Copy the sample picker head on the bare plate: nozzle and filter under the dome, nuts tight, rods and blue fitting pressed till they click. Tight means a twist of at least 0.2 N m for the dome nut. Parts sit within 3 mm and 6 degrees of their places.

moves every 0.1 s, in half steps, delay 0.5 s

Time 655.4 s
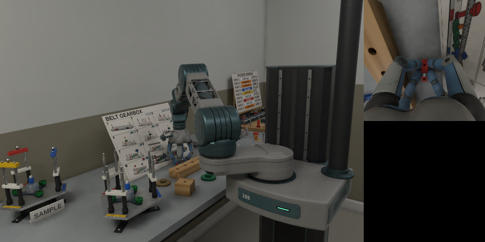C513 R491620567500600500507500600021t500481658i522500657m500521657r479500657e506518506

R499402494
R489406481e502466461
R476420461500498500500
R460438439
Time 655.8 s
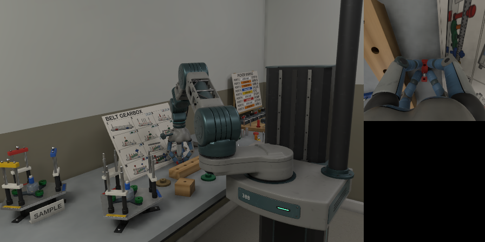C513 R491615567500600500507500600021t500481657i522500657m500521657r480500657e507515504

R449454421498496500500
R444464411498496500500
R443466408500496500500
R441468408500496500500
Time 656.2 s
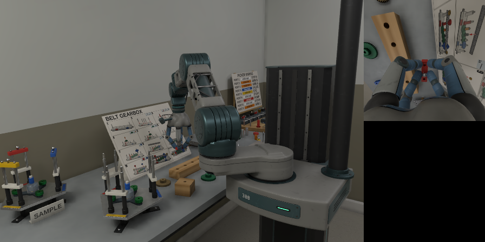C513 R489596564500600500507500600021t500481657i522500657m500521657r480500657e507507496

R441468408498496500500
R441468408498494498500
R441470408
R441470408500496500500
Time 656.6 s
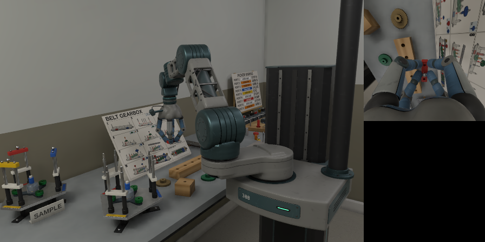C513 R478586547500600500504500600021t500481657i522500657m500521657r480500657e505500481

R441470408500496500500
R441470408498496500500
R441470408498496500500
R441470408500494500500
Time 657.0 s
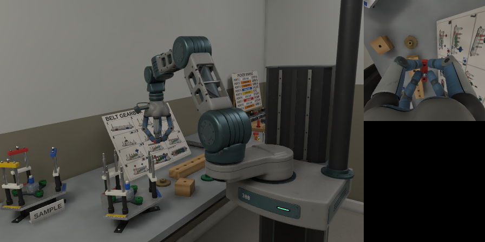C513 R466579527500600501501499600021t500481657i522500657m500521657r480500657e504496467

R441470408500494500500
R443472408m501479488
R445476407498496500500m501479488
R449484407m501479488
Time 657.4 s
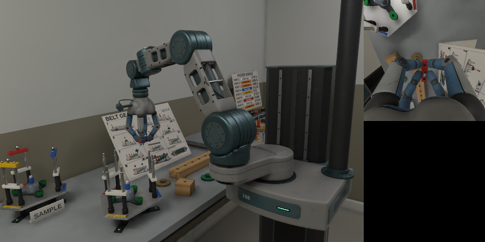C513 R454573507500600500498500600021t500481657i522500657m500521657r480500657e503493456

R456494412500496500500m501479489e489508465
R469504430500496500500m502479489e491510471
R481508456m502479489e495508483
R491508481i477499488m502479489
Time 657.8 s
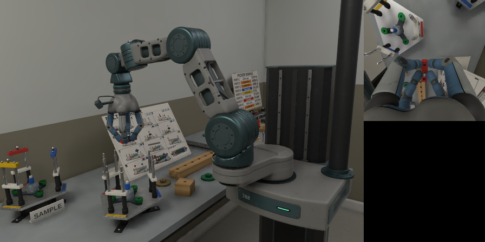C513 R442567488500600501495499600021t500481657i522500657m500521657r480500657e501493447

Ri477499488m502479489
R500502498i477499488m502479489
Ri477499488m502479489
Ri477499488m502479489
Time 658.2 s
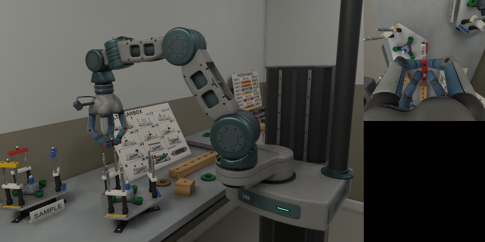C513 R433566471500600501492499600021t500481657i522500657m500521657r480500657e499495441

R500502500498498502500i477499488m502479489
R500506500498496502500i477499488m502479489r519499490
R500512500500496500500i477499488m502479489r519499490
R498520498500496500500i477499488m502479489r519499490
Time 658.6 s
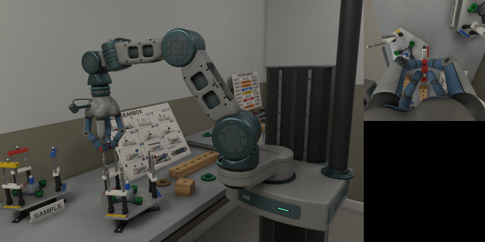C513 R433567469500600500492500600021t500481657i522500657m500521657r480500657e499495441

R498524498500496500500i477499488m502479489r519499490
R500522500i477499488m502479489r519499490
R500520500i477499488m502479489r519499489
R500514500i477499488m502479489r519499489
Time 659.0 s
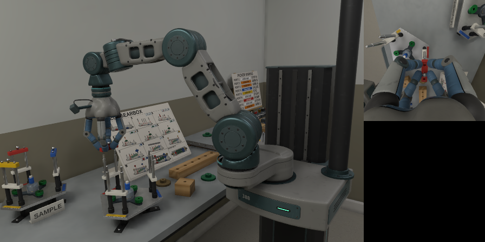C513 R433569469500600500490500600021t500481657i522500657m500521657r480500657e499495441

R500508500i477499488m502479489r519499489
Ri477499488m502479489r519499490
R500502500i477499488m502479489r519499490
Ri477499488m502479489r519499490
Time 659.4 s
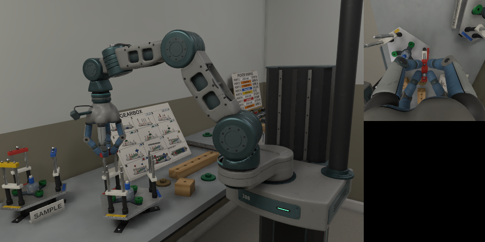C513 R432573469500600500488500599021t500481657i522500657m500521657r480500657e498496441

Ri477499488m502479489r519499490
Rt500507497i488499495m501489495r510499496
R500500500t500501500i499500500m500501500r499500500
R500498500t500498500i502500500m500502500r498500500
Rt500496500i504500500m500504500r496500500
R500494500t500490499i509500499m500508500r491500500
R500486500t500489499i509500499m500510500r489500500
R505470503t500493500i505500500m500506500r494500500
R513454506500496500500t500498500i501500500m500501500r499500500
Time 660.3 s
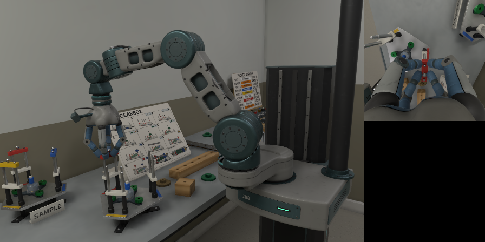C513 R432574469499600500488500599024t500480658i523500658m500522657r478500657e498496441

R531452516500492500500i499500500m500499500
R553468530500484500500t500501500
R571492542500478500500i499500500
R578518549500476498500
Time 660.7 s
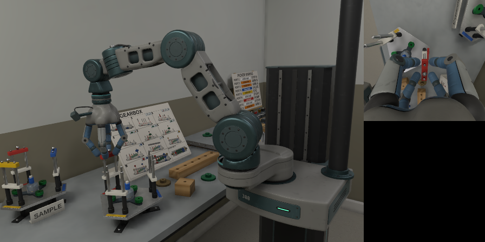C513 R433572469499600500488500599042t500470657i531500657m500531657r469500657e499495441

R577540551500474498500
R571556554500474498500
R569564552502474500500
R566568549502472500500
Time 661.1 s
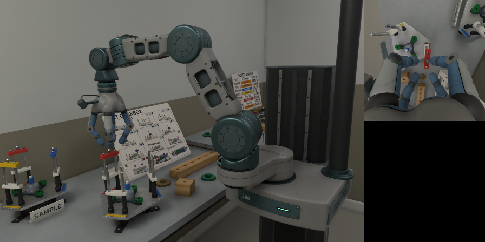C513 R441564474499600500480500598043t500469657i531500657m500531657r470500657e507491441

R561572539502472500500
R555576532500476498500
R546566521500480498500
R530548514502486500500
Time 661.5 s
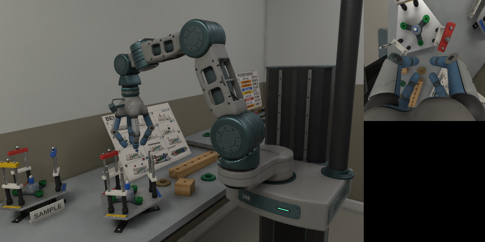C513 R457573485499600499462500592042t500470657i531500657m500531657r470500657e513489443

R517528507502492500500
hold
hold
hold
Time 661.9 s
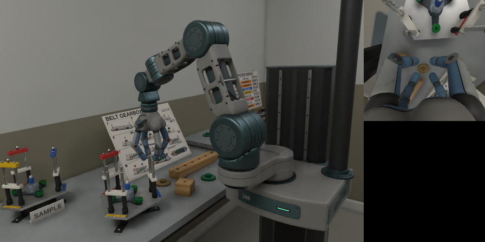C513 R469589493500600499445501583042t500470657i531500657m500531657r470500657e513490447

R500500500
B499500500
B495500500
B489500500
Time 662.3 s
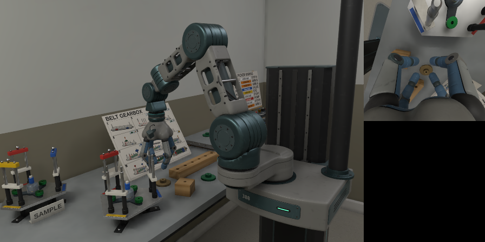C513 R472594494500600500440500580042t500470657i531500657m500531657r470500657e513491448

B483500500
B477500500
B472500500
B467500500
